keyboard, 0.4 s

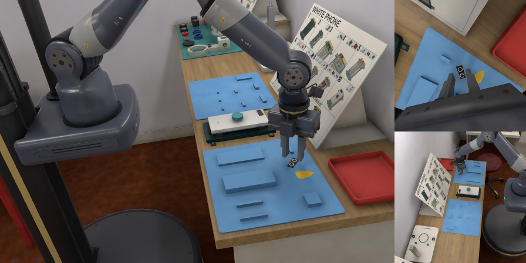R 174 560 740, 1 100 0, 82 -1 -57, 28. Base. Camera 593, -6 53 84, 99 12 0

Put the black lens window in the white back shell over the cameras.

> f12 s3 x6
